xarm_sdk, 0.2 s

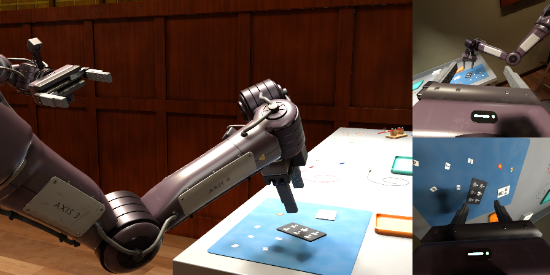R 654 -369 85, 47 -12 -87, 88 17 45, 60. L 520 46 280, -10 -99 -7, -92 12 -38, 110. Camera -146 -679 340, 83 53 -17, 54 -84 0
right.set_servo_cartesian([653.8, -368.8, 85.0, 152.8, 10.6, 95.7])
right.set_gripper_position(462)
left.set_servo_cartesian([520.0, 45.8, 280.4, -101.0, -67.3, -175.5])
left.set_gripper_position(850)

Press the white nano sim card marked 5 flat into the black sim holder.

finish()
